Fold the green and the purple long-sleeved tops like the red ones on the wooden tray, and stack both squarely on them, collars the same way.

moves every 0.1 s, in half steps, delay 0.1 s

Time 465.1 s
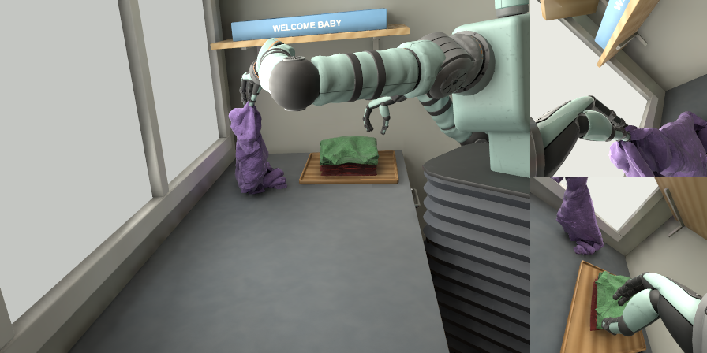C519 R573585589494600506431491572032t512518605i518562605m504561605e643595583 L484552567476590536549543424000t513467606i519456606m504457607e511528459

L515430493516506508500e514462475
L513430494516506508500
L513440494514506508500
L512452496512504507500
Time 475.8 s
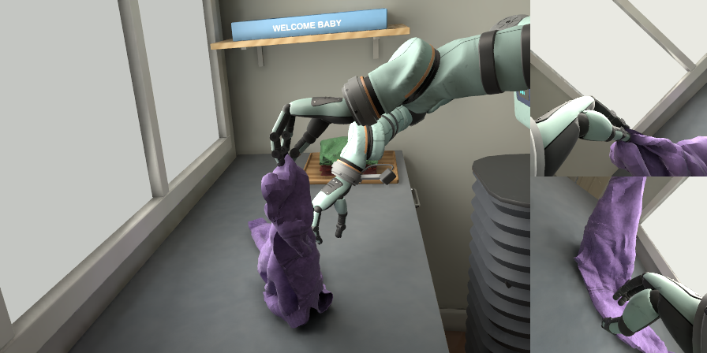C519 R522606466500600500407500464032t512518605i518562605m504561605e582560539 L504548411451587509585550484000t512467606i519457606m504457607e608511365

R510498519 L510498519 B502510499
R511496521 L513496522 B502512499
R512496524 L512496524 B502513499
R513496527 L514496525 B502513499
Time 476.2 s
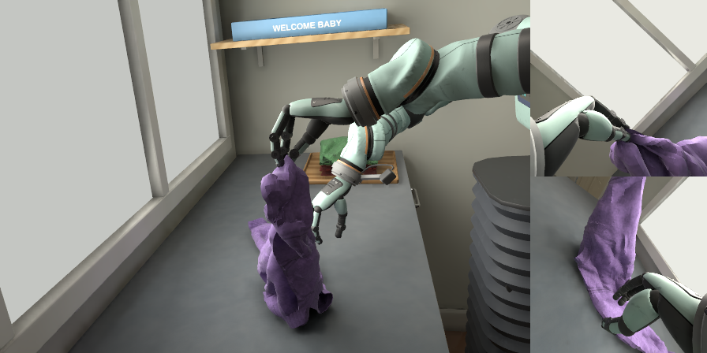C519 R522606466500600500407500464032t512518605i518562605m504561605e581562540 L503548411451587509585550483000t512467606i519457606m504457607e605513361

R513496528 L515496527 B502514499
R512498530 L515496529 B502515499
R513498528 L515496529 B503516499
R513496527 L515496529 B503516500
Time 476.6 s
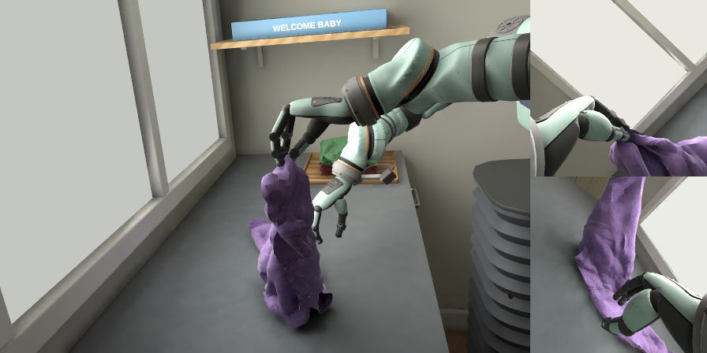C519 R523607467499600500407500464032t512518605i518562605m504561605e580564541 L503548411451587509585550483000t512467606i519457606m504457607e601515355

R513496528 L513498528 B502515500
R513496528 L513498527 B502514499
R513496527 L515494527500498500500 B502513499
R512498526 L513494527 B502513499
